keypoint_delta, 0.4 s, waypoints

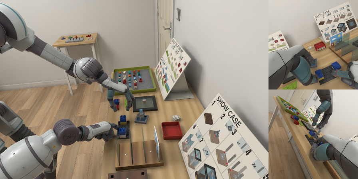R -177 691 658, 26 96 9, 75 -26 61, 0, tips 45 95 117, 40 136 149, 7 50 80. L -115 589 798, 6 98 -19, -100 5 -2, 44, tips 21 -26 154, 30 -90 155, 5 -90 154. Camera 690, -4 52 85, 100 8 0

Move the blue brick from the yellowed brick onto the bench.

R504514503488502489488505489t500500500i499483506m500500500 L503502494506500500497500500t500500500i500500500m500499500
